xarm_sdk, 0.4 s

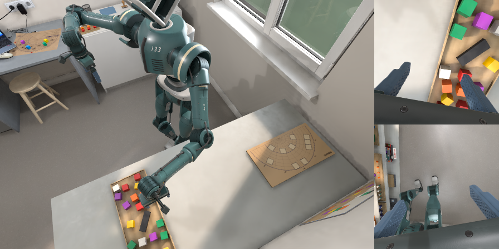R 348 -229 355, 0 0 -100, 0 -100 0, 110. L 516 432 139, 0 0 -100, 95 -31 0, 88. Base. Camera 546 685 1050, -38 -40 -83, -70 72 -3
right.set_servo_cartesian([347.7, -228.9, 355.3, -179.9, 0.0, 0.0])
right.set_gripper_position(850)
left.set_servo_cartesian([516.2, 432.4, 138.7, -179.9, -0.3, 72.0])
left.set_gripper_position(677)
base.move(0.0, 0.0, 0.0)

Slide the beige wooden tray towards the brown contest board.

right.set_servo_cartesian([347.9, -229.0, 355.0, -179.9, 0.0, 0.0])
left.set_servo_cartesian([528.8, 424.6, 73.5, -180.0, -0.5, 71.0])
left.set_gripper_position(263)
base.move(0.0, -0.1, 0.0)
